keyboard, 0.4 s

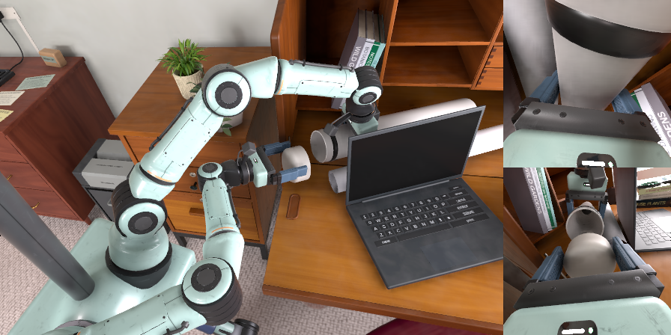R 35 617 602, 93 14 34, 34 1 -94, 90. L 214 632 669, 9 96 27, -30 -23 92, 88. Camera 726, -9 73 68, 99 12 0

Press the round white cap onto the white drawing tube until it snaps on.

R> d19 r27 w8 x10 L> x10
